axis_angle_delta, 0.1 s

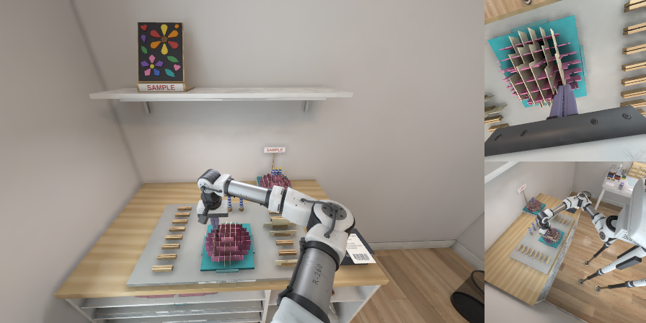R 706 88 108, 1 0 -100, 0 100 0, 0. Base. Camera 261 -3 654, 87 -3 -49, -4 -100 0

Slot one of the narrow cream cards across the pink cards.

position: 0.0 0.0 -0.9; rotation: 0.64 -0.76 0.15 0.1
base: 0.0 0.0 0.0
